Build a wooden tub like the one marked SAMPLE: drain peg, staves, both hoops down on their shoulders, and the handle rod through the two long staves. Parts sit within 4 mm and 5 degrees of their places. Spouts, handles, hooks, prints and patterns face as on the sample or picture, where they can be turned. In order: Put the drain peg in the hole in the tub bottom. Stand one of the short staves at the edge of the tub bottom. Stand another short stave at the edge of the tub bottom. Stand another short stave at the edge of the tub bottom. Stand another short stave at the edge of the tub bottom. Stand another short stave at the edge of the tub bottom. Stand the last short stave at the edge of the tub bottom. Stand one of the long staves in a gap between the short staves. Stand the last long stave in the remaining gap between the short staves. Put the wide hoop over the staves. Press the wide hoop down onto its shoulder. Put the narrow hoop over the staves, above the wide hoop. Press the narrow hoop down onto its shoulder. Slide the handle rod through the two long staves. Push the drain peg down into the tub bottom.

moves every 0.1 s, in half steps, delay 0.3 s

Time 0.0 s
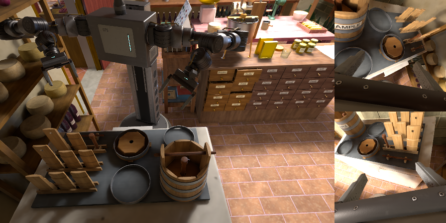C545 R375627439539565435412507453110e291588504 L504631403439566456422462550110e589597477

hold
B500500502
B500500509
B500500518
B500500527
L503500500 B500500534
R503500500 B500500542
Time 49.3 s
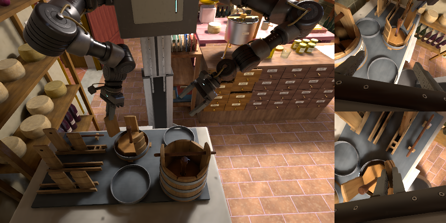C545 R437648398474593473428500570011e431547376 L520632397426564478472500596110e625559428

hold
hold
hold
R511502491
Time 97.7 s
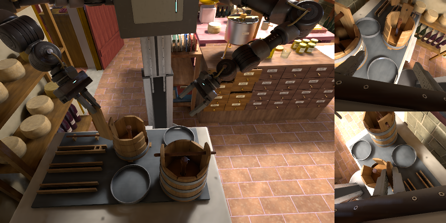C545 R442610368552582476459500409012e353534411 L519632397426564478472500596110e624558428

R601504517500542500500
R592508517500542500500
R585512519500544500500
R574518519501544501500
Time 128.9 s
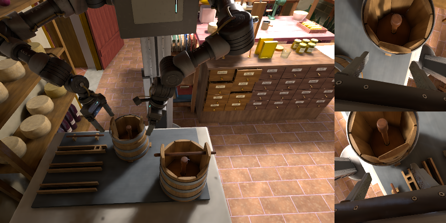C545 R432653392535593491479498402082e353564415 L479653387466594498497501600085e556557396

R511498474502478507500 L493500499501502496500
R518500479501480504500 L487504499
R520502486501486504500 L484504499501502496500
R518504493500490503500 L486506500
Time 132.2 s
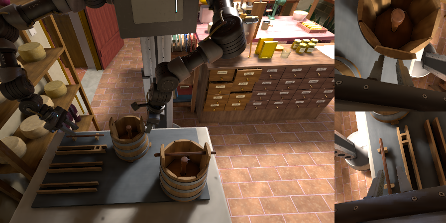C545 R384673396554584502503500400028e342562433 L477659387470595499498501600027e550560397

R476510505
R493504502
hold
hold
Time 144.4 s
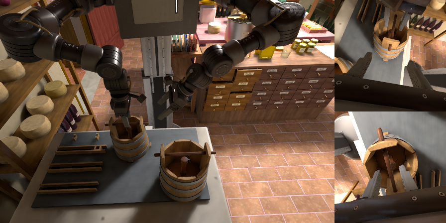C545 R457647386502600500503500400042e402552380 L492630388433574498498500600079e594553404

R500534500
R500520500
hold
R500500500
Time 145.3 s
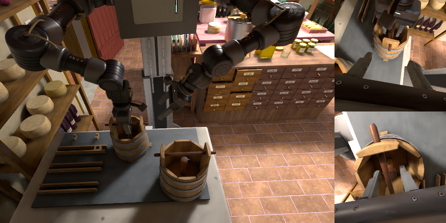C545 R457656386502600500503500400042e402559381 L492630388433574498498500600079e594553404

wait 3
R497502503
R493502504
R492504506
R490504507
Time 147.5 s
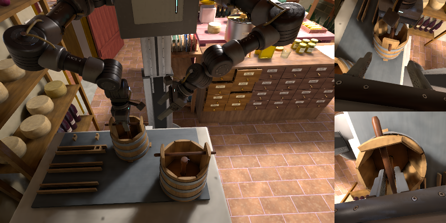C545 R455656387502600499503499400021e400559382 L492630388433574498498500600079e594553404

hold
hold
R500490500
R500480500
R500476500
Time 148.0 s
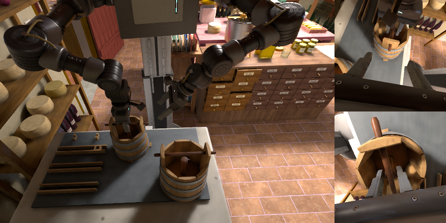C545 R456656387502600500503500400029e401559381 L492630388433574498498500600079e594553404

R500480500
R500486500
hold
hold
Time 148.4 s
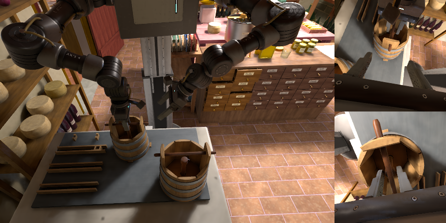C545 R456652387502600500503500400029e400556381 L492630388433574498498500600079e594553404

R500500500500500500485
hold
hold
hold
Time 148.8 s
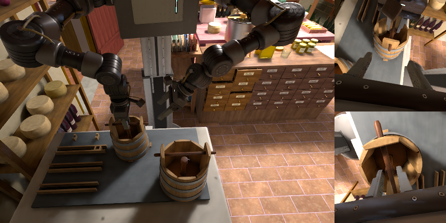C545 R456651387502600500503500400029e400555381 L492630388433574498498500600079e594553404

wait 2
R500504500
R500510500
R500512500
R499510499501500499500
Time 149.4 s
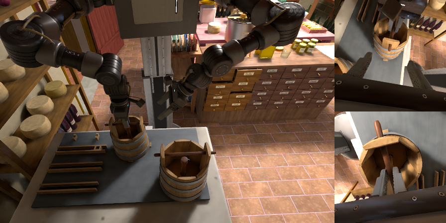C545 R456651387501600500503500400014e400555381 L492630388433574498498500600079e594553404

R499514499
R497518497
R497522497
R497526497
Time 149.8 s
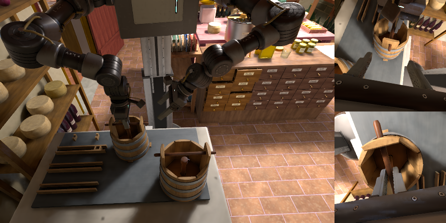C545 R456652387502600500503500400014e400556381 L492630388433574498498500600079e594553404

R497530497
R497534497
hold
hold
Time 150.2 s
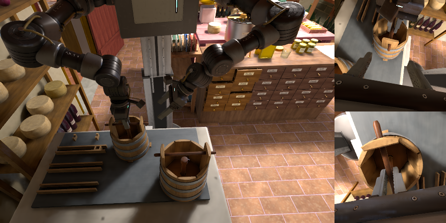C545 R456652386502600500503500400014e400557381 L492630388433574498498500600079e594553404

hold
R493532499
R493536499
R493538499
R493538499
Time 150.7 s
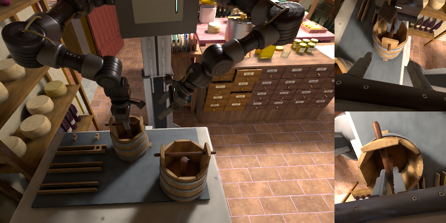C545 R456653386502600500503500400014e400557381 L492630388433574498498500600079e594553404

R494540500
R496540499
R496540499
R494538497
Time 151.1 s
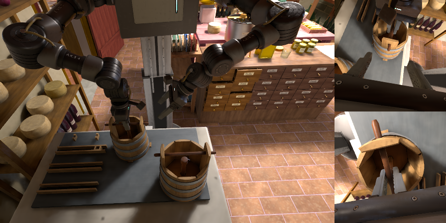C545 R456655386502600500503500400014e400558382 L492630388433574498498500600079e594553404

R493538499
R493538499
hold
hold
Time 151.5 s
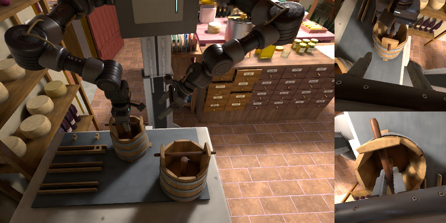C545 R456656386502600500503500400014e400560382 L492630388433574498498500600079e594553404

R496538499
R496540499
hold
hold
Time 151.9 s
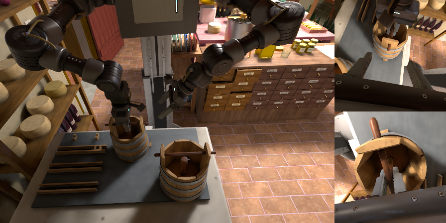C545 R456657386502600500503500400015e400560382 L492630389433574498498500600079e594553404

hold
R494530500
R496518501
R496508501
R497494503499500501526
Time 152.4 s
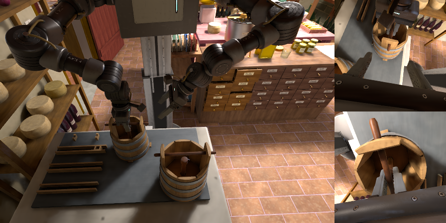C545 R456657386502600500503500400015e400560382 L492630389433574498498500600079e594553404

R497478503
R500460503500500500540
R500444500500500500540
R500434500500500497532
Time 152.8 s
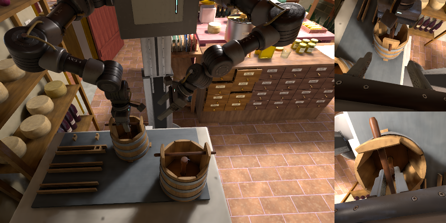C545 R456656387501600500503500400027e400560382 L492630387433574498498500600079e594553404

R490436502500500489500
R479444502501502476500
R467458502501504467500e378482551
R456470502501504462500e362492573
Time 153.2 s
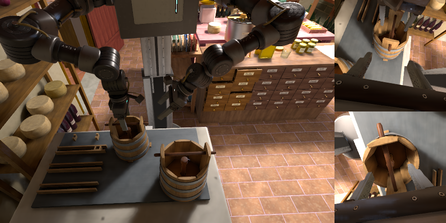C545 R456644387503600500503500400080e399553381 L492630388433574498498500600079e594553404

R445478502501504459500e353506597
R432484504501504459500e356514617
R417488503499504460500e365510633
R402494503498504459500e380498640
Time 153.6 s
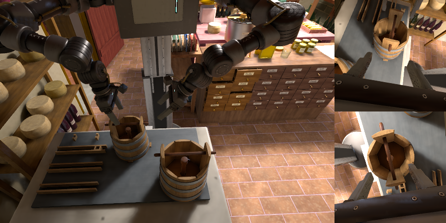C545 R448636387526597500500500400080e377548390 L492630388433574498498500600079e594553404

R400498503497504460500e406494631
R404502504498504462500
R422502503498502470500
R445504499498502479500
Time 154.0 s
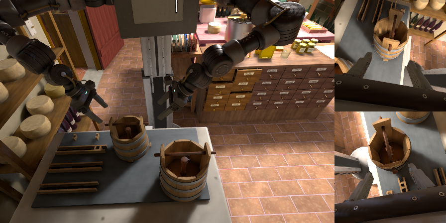C545 R429634388554584498497500400080e346549422 L492630388433574498498500600079e594553404

R473504499
hold
hold
hold
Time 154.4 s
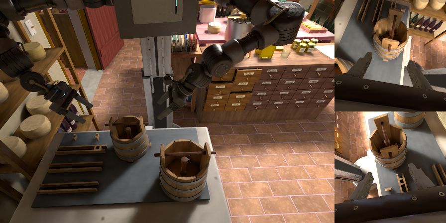C545 R417634388567575497496499400080e339548433 L492630388433574498498500600079e594553404

hold
hold
hold
hold
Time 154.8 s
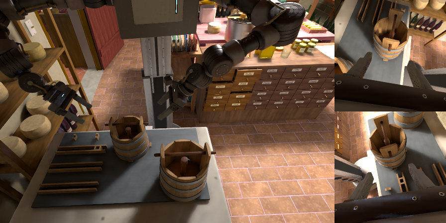C545 R416635388567574497496499400080e339548434 L492630388433574498498500600079e594553404

hold
hold
hold
hold
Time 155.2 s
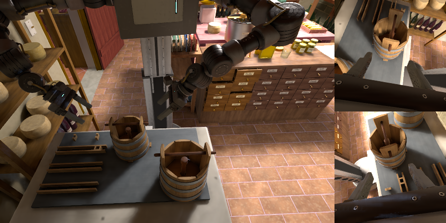C545 R416635388567574497496499400080e339548434 L492630388433574498498500600079e594553404

hold
hold
hold
hold
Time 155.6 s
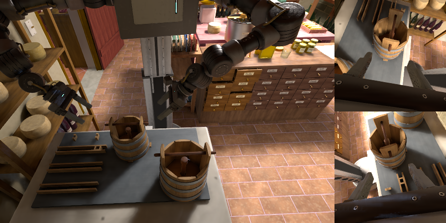C545 R416635388567574497496499400080e339548434 L492630388433574498498500600079e594553404

done
